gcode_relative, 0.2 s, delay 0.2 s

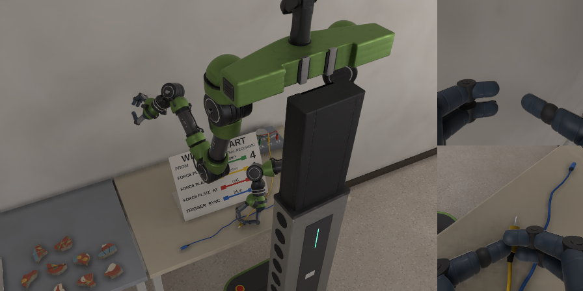R 135 132 21, -17 71 -68, 69 58 43, 0, tips 0 -7 128, 12 2 127, -12 12 132. L 622 388 432, 83 43 -35, -55 55 -63, 22, tips 0 20 129, 12 -19 131, -12 -19 130. Base. Camera -890 757 1487, 68 -35 -65, -48 -88 -3

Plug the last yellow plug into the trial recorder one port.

T1 G91 G1 X0.3 Y0.5 Z6.6
T2 G91 G1 X0.0 Y0.0 Z0.0 A0.0 B0.0 C0.0 S22.3
